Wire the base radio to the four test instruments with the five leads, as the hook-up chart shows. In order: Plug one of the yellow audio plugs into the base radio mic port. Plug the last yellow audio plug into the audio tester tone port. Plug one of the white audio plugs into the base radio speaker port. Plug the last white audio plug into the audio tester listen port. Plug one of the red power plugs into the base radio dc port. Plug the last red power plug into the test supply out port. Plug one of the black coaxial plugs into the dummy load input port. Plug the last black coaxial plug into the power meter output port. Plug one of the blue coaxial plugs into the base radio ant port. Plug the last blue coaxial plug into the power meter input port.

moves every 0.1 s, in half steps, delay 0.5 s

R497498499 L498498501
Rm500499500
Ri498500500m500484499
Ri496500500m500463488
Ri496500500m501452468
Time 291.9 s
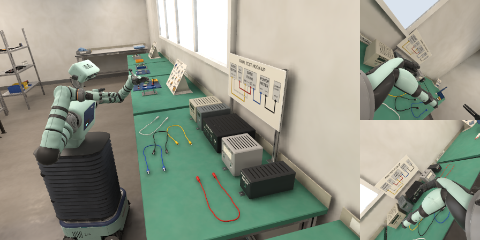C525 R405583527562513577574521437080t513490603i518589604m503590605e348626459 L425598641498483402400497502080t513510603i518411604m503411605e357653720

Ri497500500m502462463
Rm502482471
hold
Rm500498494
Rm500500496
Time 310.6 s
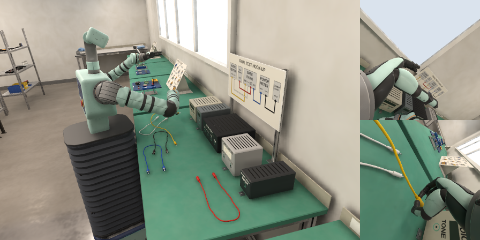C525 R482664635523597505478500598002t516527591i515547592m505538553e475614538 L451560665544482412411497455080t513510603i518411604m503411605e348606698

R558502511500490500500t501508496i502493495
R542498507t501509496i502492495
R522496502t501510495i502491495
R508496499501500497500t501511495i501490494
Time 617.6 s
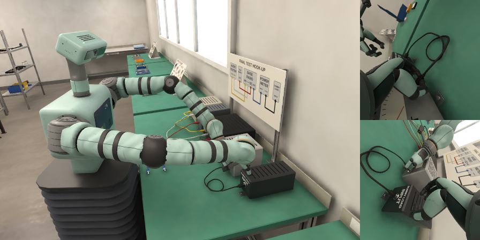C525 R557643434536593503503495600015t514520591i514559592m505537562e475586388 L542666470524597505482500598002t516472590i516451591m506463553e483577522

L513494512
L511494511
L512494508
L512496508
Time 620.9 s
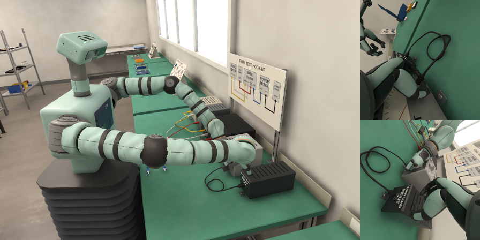C525 R557643434536593503503495600015t514520591i514559592m505537562e475586388 L543665471524597504482500598012t516478590i515444592m506463554e483576523

L488440513491496495500
L491456510495498498500
L493474505
L496488501
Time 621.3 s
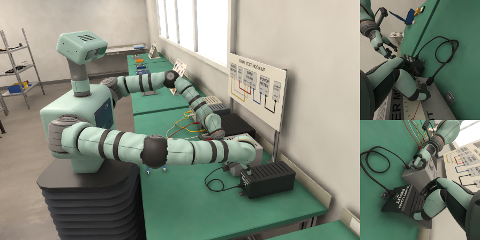C525 R557643434536593503503495600015t514520591i514559592m505537562e475586388 L543655472532595495480511597016t514480590i514441591m506463561e482570534

hold
L498496501
hold
hold
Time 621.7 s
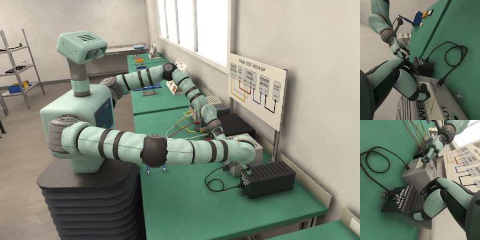C525 R557643434536593503503495600015t514520591i514559592m505537562e475586388 L541645474534594492478516596016t514480590i514441591m506463562e480564540

hold
L480494504499510498500
L459492505500520496500
L445492509502528495500
L437492510504534494500
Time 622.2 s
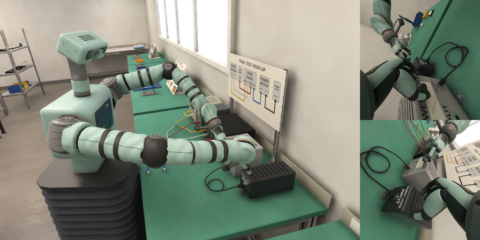C525 R557643434536593503503495600015t514520591i514559592m505537562e475586388 L541645474534594492478516596016t514480590i514441591m506463562e480563540

L433492511509536494500
L433494509512536497500
L435496509513536499500
L435498509514536499500
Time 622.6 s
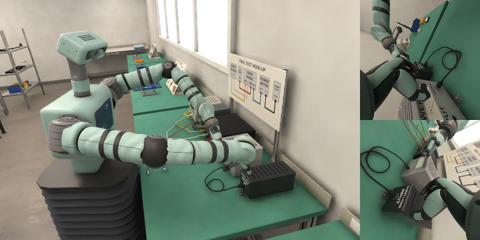C525 R557643434536593503503495600015t514520591i514559592m505537562e475586388 L534644474535593488492516598016t514480590i514441591m506463562e479562546

L433498511514538499500
L433500511513538499500
L433502509513536499500
L433504509513536501500
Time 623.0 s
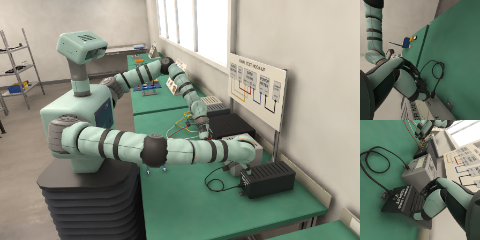C525 R557643434536593503503495600015t514520591i514559592m505537562e475586388 L520643476535593486519508598016t514480590i514441591m506463562e476557549

L435504509513536501500
L435506509513536499500
L435508509513536499500
L433510509513538499500
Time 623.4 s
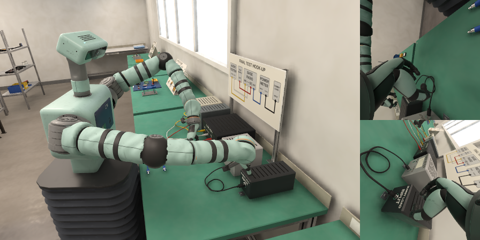C525 R557643434536593503503495600015t514520591i514559592m505537562e475586388 L506644479533593485545498589016t514480590i514441591m506463562e474551549

L433512509511538500500
L435512511510536498500
L435514511512536497500
L435514511512536497500
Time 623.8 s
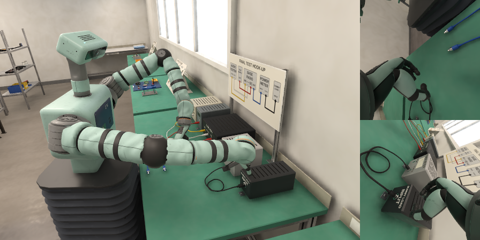C525 R557643434536593503503495600015t514520591i514559592m505537562e475586388 L492646481529594485567490573016t514480590i514441591m506463562e473547545

L436516508512536497500
L438516507512534497500
L449514507508528499500
L464510506504520500500
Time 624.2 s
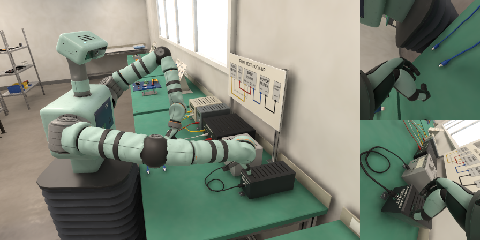C525 R557643434536593503503495600015t514520591i514559592m505537562e475586388 L478649483527595485585484551016t514480590i514441591m506463562e473544539

L480504504503512501500
L491500504
hold
hold
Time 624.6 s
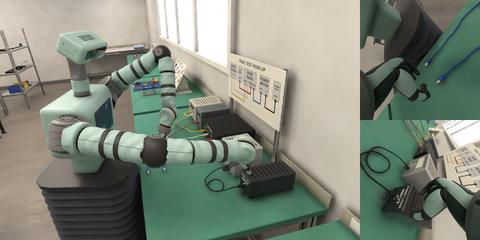C525 R557643434536593503503495600015t514520591i514559592m505537562e475586388 L465653485525596486594479527016t514480590i514441591m506463562e473542530

hold
L505516502497500508500
L516538507493502516500e530570542
L524558512491502521500
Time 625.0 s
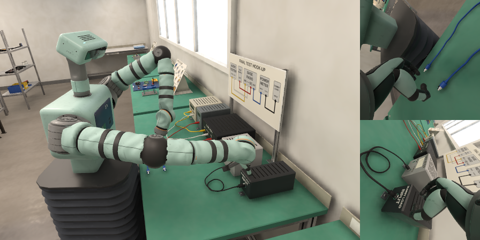C525 R557643434536593503503495600015t514520591i514559592m505537562e475586388 L462654485524596486595479522016t514480590i514441591m506463562e474542528

L525570514489502522500
L514566509491502516500
L504550505495500509500
L498532501497500503500
L497518499
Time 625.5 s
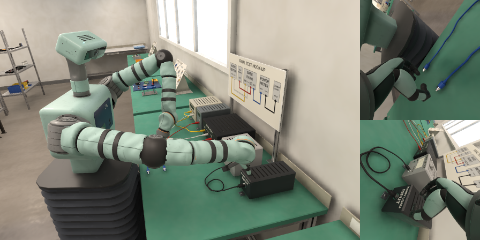C525 R557643434536593503503495600015t514520591i514559592m505537562e475586388 L465660486516597482597488521016t514480590i514441591m506463562e479555535

L497508499
hold
hold
Lt500497500i500503500
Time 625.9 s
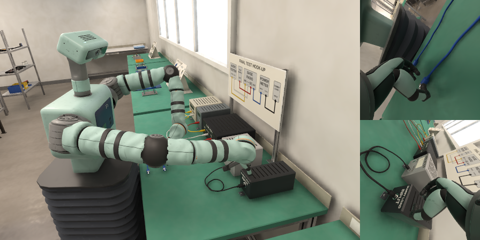C525 R557643434535593503503495600015t514520591i514559592m505537562e475586388 L468673487505597477598500521016t514480590i514441591m506463562e482570539

Lt501495500i501505500
hold
Li501505500
Lt500498500i500505500
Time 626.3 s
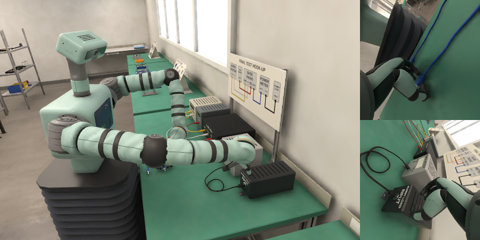C525 R557643434536593503503495600015t514520591i514559592m505537562e475586388 L467675487505597477598500521016t514480590i514441591m506463562e482571538

Li500505500
Lt500498500i500505500
Lt500499500i500501500
Lt500498498i500503498
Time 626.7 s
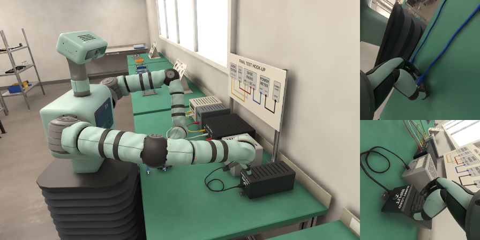C525 R557643434536593503503495600015t514520591i514559592m505537562e475586388 L467675487505597477598500521009t514476590i515446591m506463562e482571538

Lt501494497i502507496m500500497
Lt501490495i502510494
Lt501491496i502509495
Lt501490496i501510495m500500497
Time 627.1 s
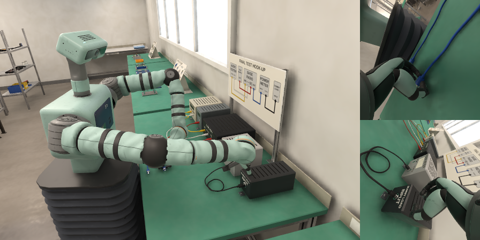C525 R557643434536593503503495600015t514520591i514559592m505537562e475586388 L467675487505597477598500521005t514475591i515450592m506463562e482571538

hold
Lm500500497
L498494501m500500497
L498478501
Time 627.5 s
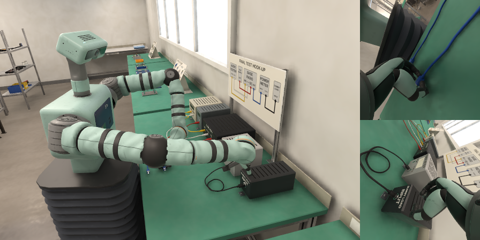C525 R557643434536593503503495600015t514520591i514559592m505537562e475586388 L467675487505597477598500521004t514474589i516451591m506463559e482571538

L498460501501498497500
L499456503503488492500m500500498
L504456505504478490500
L507458508504472490500
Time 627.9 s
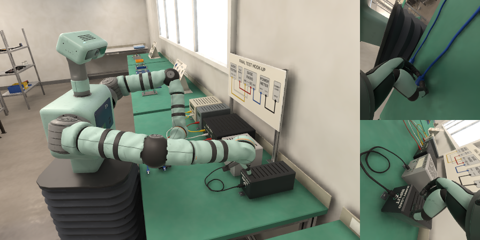C525 R557643434536593503503495600015t514520591i514559592m505537562e475586388 L467675487505597477598500521003t514473590i515452591m506463556e482571538

L513462510503468490500
L516466513502466493500
L519468516502466493500
L524472518500466494500
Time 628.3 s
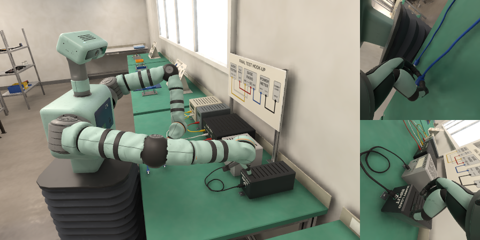C525 R557643434536593503503495600015t514520591i514559592m505537562e475586388 L468668487510597479596496527003t514473590i515452591m506463554e480561540

L527474519497466497500
L527478519496466500500
L528480521494466500500
L529482523492464501500
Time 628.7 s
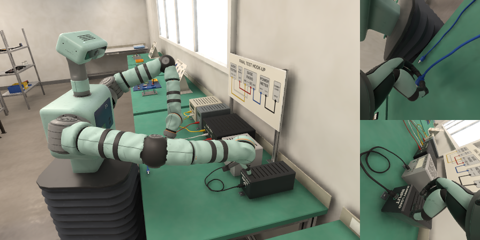C525 R557643434536593503503495600015t514520591i514559592m505537562e475586388 L472660490521596485586489549003t514473590i515452591m506463553e476552545

L530486522492464501500
L530492522494466500500
L530498522494466500500
L530502522492466501500
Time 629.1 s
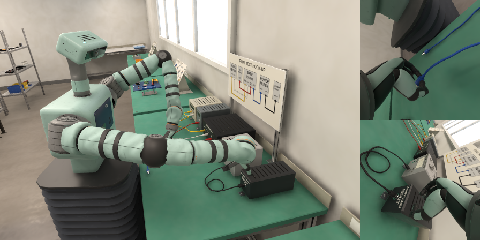C525 R557643434536593503503495600015t514520591i514559592m505537562e475586388 L478655494527596489570489570003t514473590i515452591m506463553e471550555

L530506522493466503500
L530510522493466503500
L528514521494464502500
L528514521497464503500
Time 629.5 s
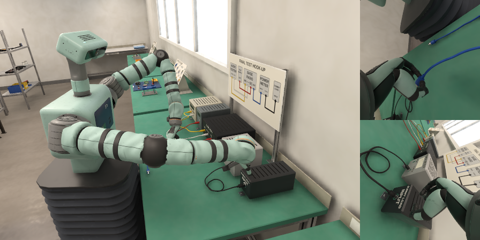C525 R557643434536593503503495600015t514520591i514559592m505537562e475586388 L486653500528595491549494587003t514473590i515452591m506463553e468552564

L529514519497466503500
L529516519499466503500
L528516521501464504500
L527512519501464504500
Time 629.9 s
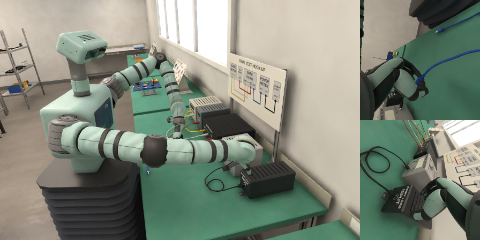C525 R557643434536593503503495600015t514520591i514559592m505537562e475586388 L493655505528596493524500597003t514473590i515452591m506463553e465558571

L527512519501468502500
L525512520503480501500
L524510516503490501500
L518506512
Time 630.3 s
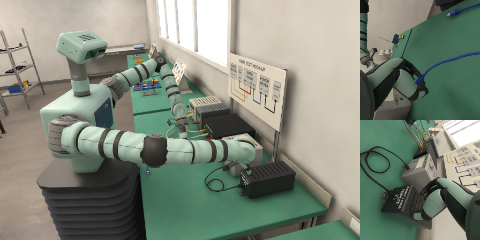C525 R557643434536593503503495600015t514520591i514559592m505537562e475586388 L500660509526597499498502600003t514473590i515452591m506463553e465562573

L509500507
L503498503
hold
L498498501
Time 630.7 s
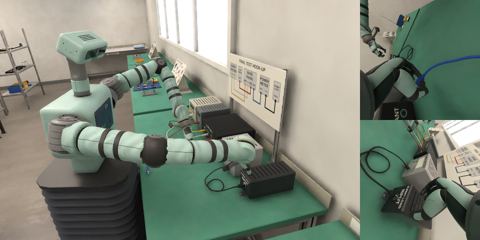C525 R557643434536593503503495600015t514520591i514559592m505537562e475586388 L506663514523597505478500598003t514473590i515452591m506463553e466564573

hold
hold
hold
hold
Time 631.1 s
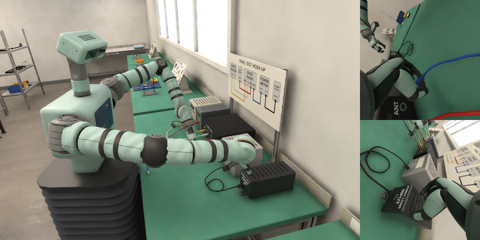C525 R557643434536593503503495600015t514520591i514559592m505537562e475586388 L508664516523597506477500597003t514473590i515452591m506463553e466565573

L499496498
L499496496t502490496m500499499
hold
L497496499
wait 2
L519498505500502500500
L545502510500504500500
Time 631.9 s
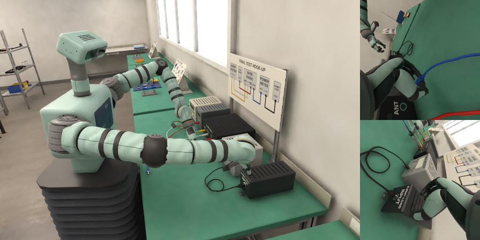C525 R557643434536593503503495600015t514520591i514559592m505537562e475586388 L508664515523597506477500597004t514473590i515452591m506462553e466565573

L563504514500506500500
L571504515499506503500
L559502513
L540498510500502500500
